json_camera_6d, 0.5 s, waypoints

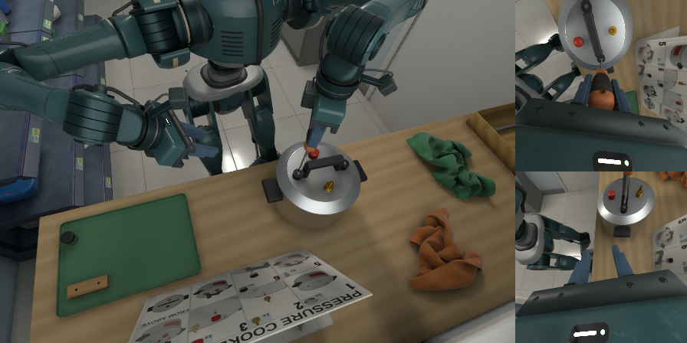R -104 -57 521, 54 7 84, 52 76 -40, 39. L 116 -76 531, -8 51 86, -23 83 -51, 33. Base. Camera 1552, 7 -51 -86
{"right": {"position": [-0.104, -0.057, 0.521], "rotation": [0.660, -0.650, -0.377, 0.518, 0.756, -0.399], "gripper": 0.039}, "left": {"position": [0.116, -0.076, 0.531], "rotation": [0.970, 0.238, -0.053, -0.231, 0.828, -0.510], "gripper": 0.033}, "base": [0.000, 0.000, 0.000]}

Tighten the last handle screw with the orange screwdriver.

{"right": {"position": [-0.103, -0.057, 0.521], "rotation": [0.658, -0.652, -0.377, 0.519, 0.755, -0.400], "gripper": 0.039}, "left": {"position": [0.116, -0.078, 0.531], "rotation": [0.609, -0.658, 0.444, 0.790, 0.553, -0.264], "gripper": 0.000}, "base": [0.000, 0.000, 0.000]}
